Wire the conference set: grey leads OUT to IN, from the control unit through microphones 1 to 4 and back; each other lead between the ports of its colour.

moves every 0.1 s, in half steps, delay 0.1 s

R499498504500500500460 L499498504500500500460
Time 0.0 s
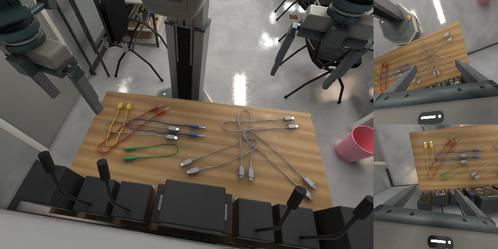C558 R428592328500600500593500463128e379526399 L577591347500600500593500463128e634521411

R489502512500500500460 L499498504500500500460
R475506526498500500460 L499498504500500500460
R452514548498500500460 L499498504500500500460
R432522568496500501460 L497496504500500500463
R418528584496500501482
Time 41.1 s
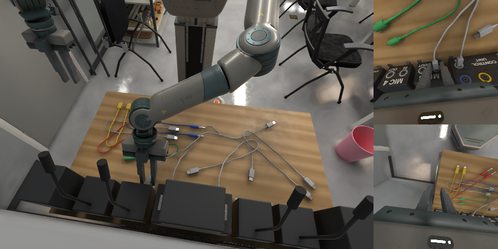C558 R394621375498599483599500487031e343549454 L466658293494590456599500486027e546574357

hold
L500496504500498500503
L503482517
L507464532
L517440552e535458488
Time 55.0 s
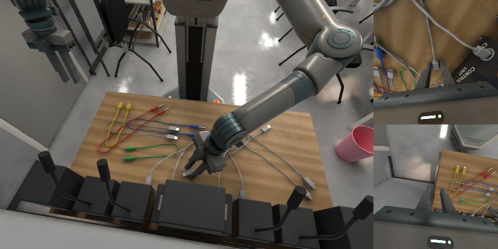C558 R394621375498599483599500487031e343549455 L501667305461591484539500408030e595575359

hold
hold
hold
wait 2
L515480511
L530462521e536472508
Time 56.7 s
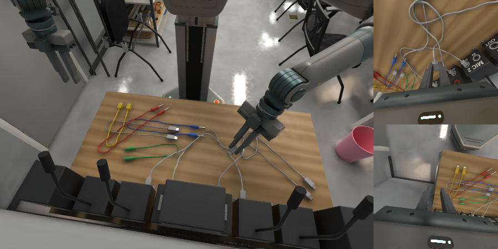C558 R394621375498599483599500487031e343549454 L546644319467590472564500423017e638559380

L640490493500452500500
L642498481500450500500e559498563
L641504474500450500500e549498556
L637504467500450500500e538498547
L620506446500452500500e517502521
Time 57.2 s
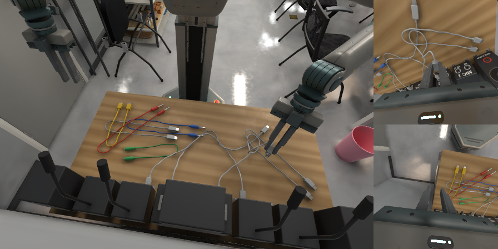C558 R394621375498599483599500487031e343549454 L579644314479590461589501454017e652558395

L598506420498456499500
L560512391498460499500
L528520376498462499500
L506540379498468499500
L497558395499474497500e420530422
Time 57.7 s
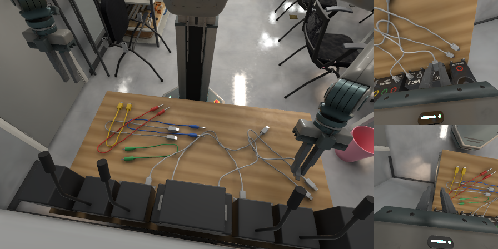C558 R394621375498599483599500487031e343549454 L589647293490590458598501480017e645561387

L495564422e429530435
L494556448498492499500e447530457
L495536473e469524477
hold
hold
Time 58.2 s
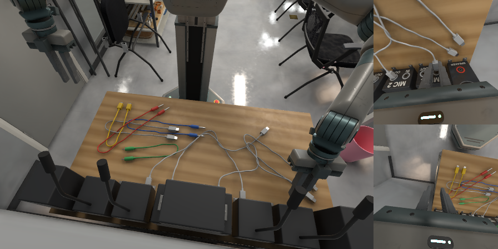C558 R394621375498599483599500487031e343549454 L588658281494590457599501487017e635566378

hold
hold
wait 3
L498500499501502498500
L497500496
L497498492
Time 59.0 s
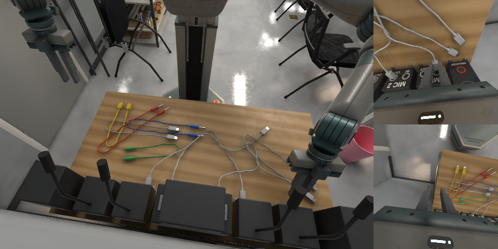C558 R394621375498599483599500487031e343549454 L588658281494590457599500486017e634566378

L498498490
L497498488
L499498488
L500498487
L500496487
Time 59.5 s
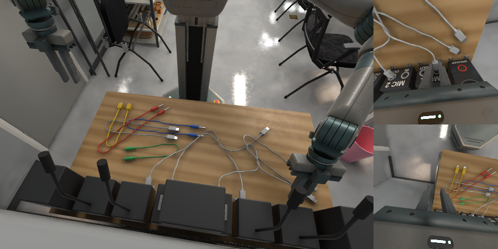C558 R394621376498599483599500487031e343549454 L587658278494590457599500486017e632567376

L498498486
L497498483
L496498480
L496500480
L498500477
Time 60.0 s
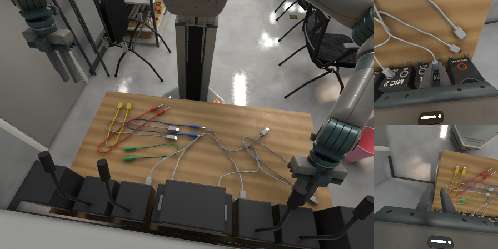C558 R394620376498598483599500487031e343549454 L587658277494591459599500486017e630567375

L498500472
L497500470
L501502498498500499500
L499500506496500500500
hold
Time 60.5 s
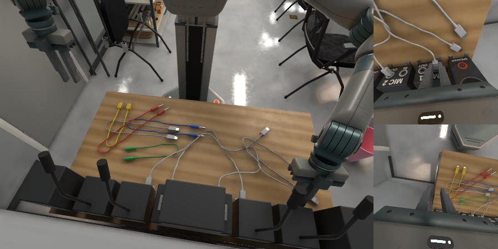C558 R394621375498599483599500487031e343549454 L587658276495591459599499486017e629567374

hold
L498500504
hold
hold
L498498508499502502500
hold
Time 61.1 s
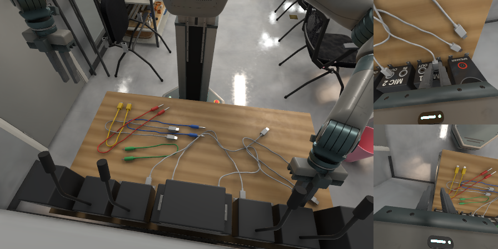C558 R394621375498599483599500487031e343549454 L587658276494590457599500486017e630567375

L499498511
hold
L499498511500500500500
hold
hold
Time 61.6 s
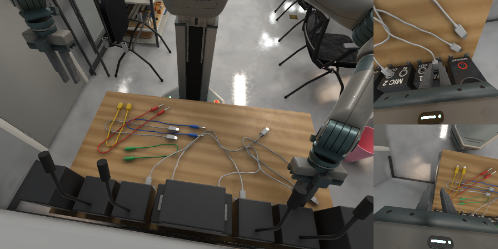C558 R394621375498599483599500487031e343549455 L587658276494590456599500486017e631568375

hold
L500496504500500500500
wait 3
L501498503
hold
hold
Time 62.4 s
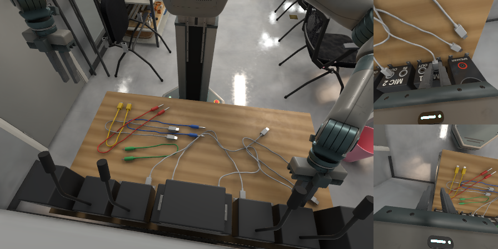C558 R394621375498599483599500487031e343549455 L587658276494590456599500486017e631568375

hold
L501498503500500500510
hold
hold
hold
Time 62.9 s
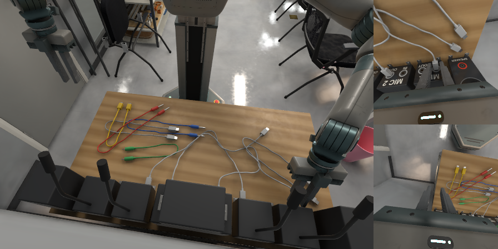C558 R394621375498599483599500487031e343549454 L587658276494590456599500486027e631568375

L499496502500500500503
L502486514
L504472533502498501500
L507458545502482501500
L509450551502462501500
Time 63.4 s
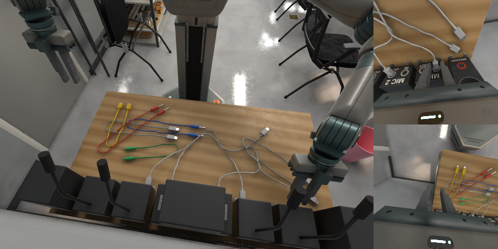C558 R394621375498599483599500487031e343549454 L588655280495590457599500488030e634566378

L512452545503442499500
L520458538503434499500
L529472527503430499500e484484486
L540484519500430500500e478490481
L549498510500430500500
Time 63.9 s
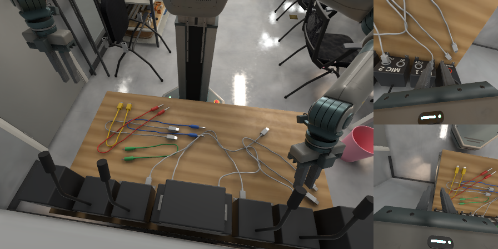C558 R394621375498599483599500487031e343549454 L592647287515591460594500534030e634562377

L552508502502430501500
L553518496502440501500
L553520492503454499500
L540516495501472498500
L524506496
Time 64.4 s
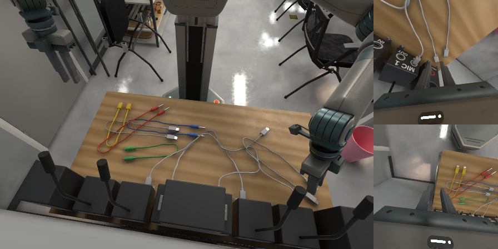C558 R394621375498599483599500487031e343549454 L603650286529591471572499569030e629564374

hold
hold
hold
L501516498
L503536493497498501500
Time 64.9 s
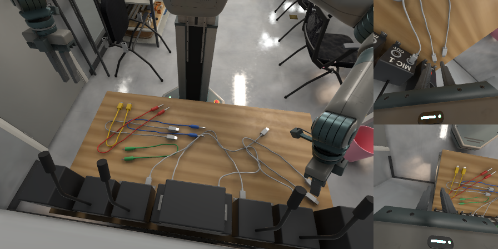C558 R394621375498599483599500487031e343549454 L604652286530591471571499570030e629565374

L508560488e477530487
L512572484
L513568486
L511554490
L506530496
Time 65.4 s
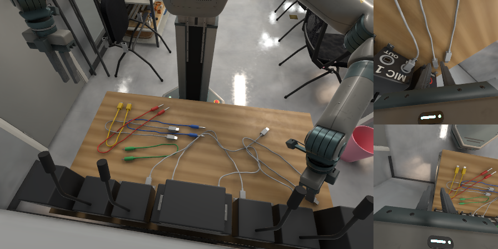C558 R394621375498599483599500487031e343549454 L606665283530591471570500571030e625572372

hold
hold
L501498503500500500470
hold
hold
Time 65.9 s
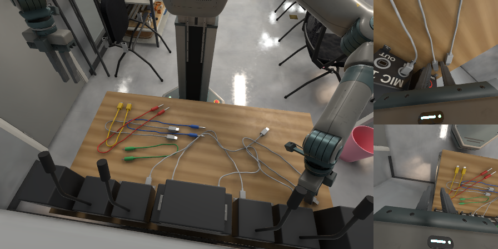C558 R394621375498599483599500487031e343549454 L606667282530591470571500571017e625573372

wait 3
L494486517
L487472536500502500500
L478454560500510500500
L469442576500522500500e556458535
L455434576500540500500
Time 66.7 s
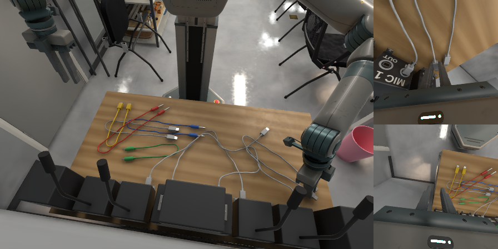C558 R394621375498599483599500487031e343549454 L603661290529590468574500567017e632568376

L440434562500556500500
L425444528500566500500
L416458496500572500500
L411468469500572500500
L412480456500572500500e474490476
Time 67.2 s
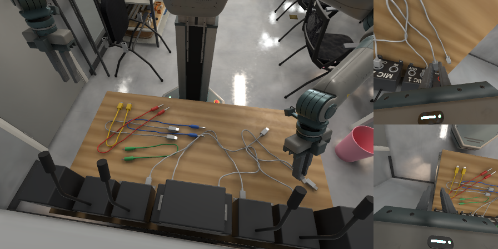C558 R394621375498599483599500487031e343549454 L588650296512590459596500526017e638562380

L423506448499566502500e464504469
L439536442497560501500e458516467
L462552449497542501500
L480552462497526501500
L494532480
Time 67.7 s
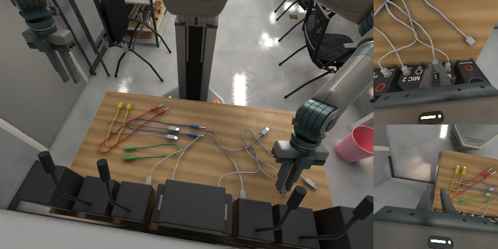C558 R394621375498599483599500487031e343549454 L576655285495590457599500489017e630565375

hold
hold
hold
hold
hold
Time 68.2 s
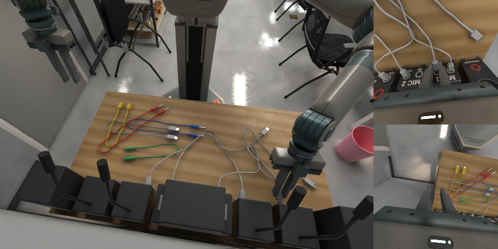C558 R394621375498599483599500487031e343549455 L575658283494590457599500486017e630566374

L503500499501500498500
L504500497
L501500494
L500498491
L498498490
L499498488
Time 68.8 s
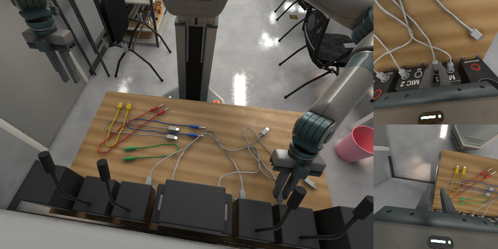C558 R394621375498599483599500487031e343549454 L575658282494590457599499486017e628566373

L499498488
L500498487
L498500486
L500500482
L498500481
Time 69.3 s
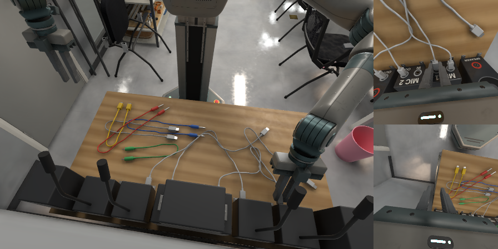C558 R394621376498599483599500487031e343549454 L575658279494590457599500486017e626567372

L499500479
L498500477
L498500472
L497500470
L500500500500500500500
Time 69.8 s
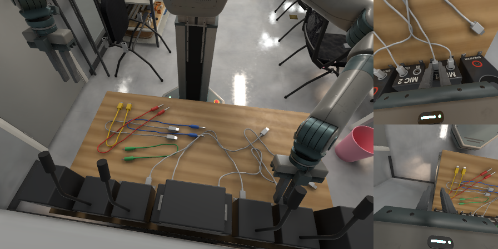C558 R394620376498598483599500487031e343549454 L575658278495591459599499486017e624567371

L501500498497498501500
hold
hold
L499500497
hold
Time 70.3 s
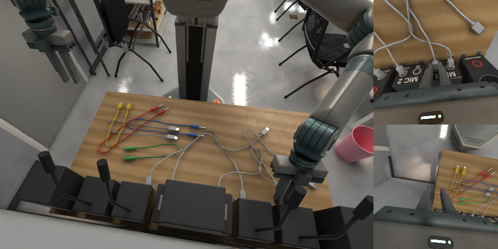C558 R394621375498599483599500487031e343549454 L575658278495591459599499486017e625567371

hold
L499500497497500501500
L500500500
hold
L499500502
hold
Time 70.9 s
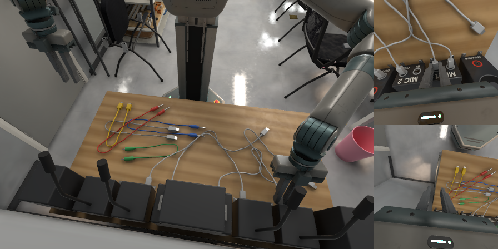C558 R394621375498599483599500487031e343549454 L575658278495591458599499486017e625567371

hold
hold
L500500504
hold
hold
hold
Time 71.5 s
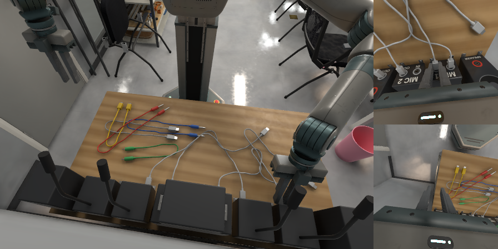C558 R394621375498599483599500487031e343549454 L575658278495590457599499486017e626567372

L500500504500500500510
hold
hold
hold
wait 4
L502488510500500500503
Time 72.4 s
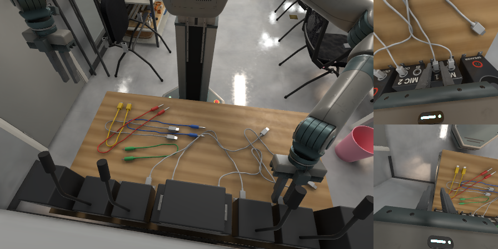C558 R394621375498599483599500487031e343549455 L575658278495590457599499486027e626567372

L503472526
L512450545500490500500
L522430566500472500500
L539430572500452500500e542460529
L560444566499436502500
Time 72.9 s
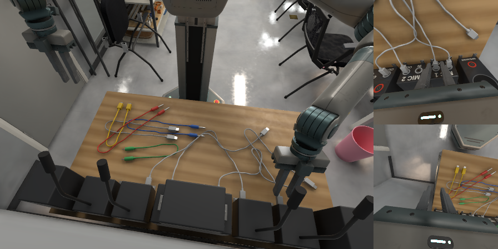C558 R394621375498599483599500487031e343549455 L578648288500590457600499499030e633562376

L579468553502428501500
L589488542502424501500
L595500534502424501500
L600508532500424500500e509506509
L595518523500434500500e505506504
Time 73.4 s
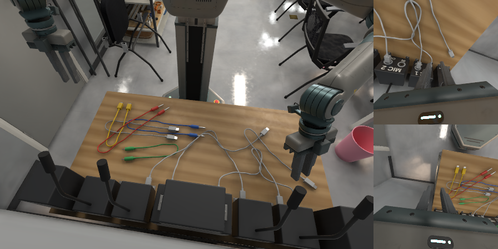C558 R394621375498599483599500487031e343550454 L594645296520590462589500547030e638561381

L580536513500452500500
L553542505500472500500
L527528499
L509508500500496500500
hold
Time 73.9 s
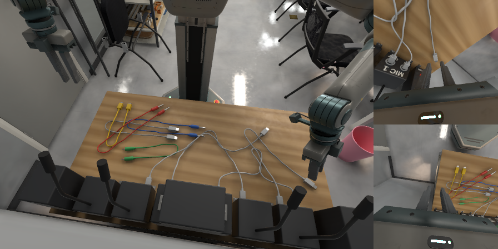C558 R394621375498599483599500487031e343549454 L607651298529591469572501570030e639563381

hold
L499498502
L500508500
L504524497
L507546494500498500500
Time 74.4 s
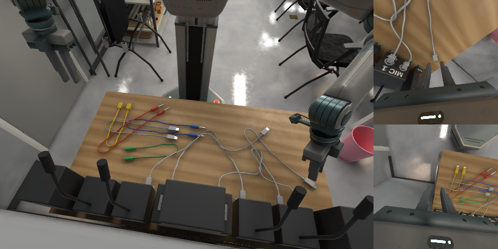C558 R394621375498599483599500487031e343549454 L607652298529591469572500570030e638564381

L511564490
L511568490
L511558490
L507540494e482520487
hold
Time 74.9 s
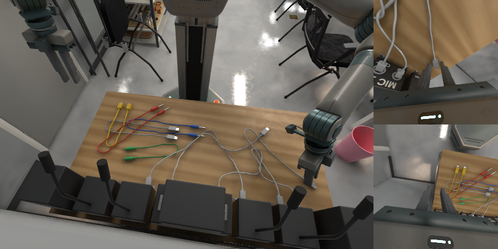C558 R394621375498599483599500487031e343549454 L609666295530591470571500570030e635570379

hold
hold
L502498501500500500470
L502498501
hold
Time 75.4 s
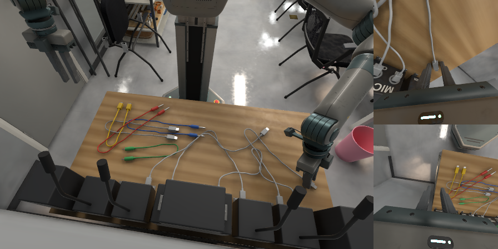C558 R394621375498599483599500487031e343549454 L609666295530591470571500570017e635570379

hold
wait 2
L491484514
L482468529
L469444547500504500500
L455428558500510500500
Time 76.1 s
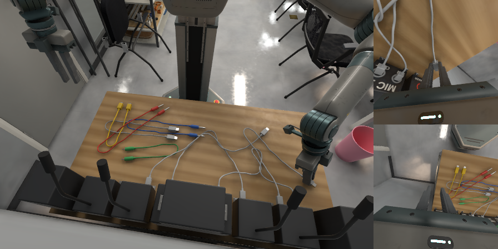C558 R394621375498599483599500487031e343549454 L607662299530591469571500570017e637568380

L435418549500524500500e517458510
L418418528500538500500
L399434499501552498500
L387452477501560498500
L378474464500566500500
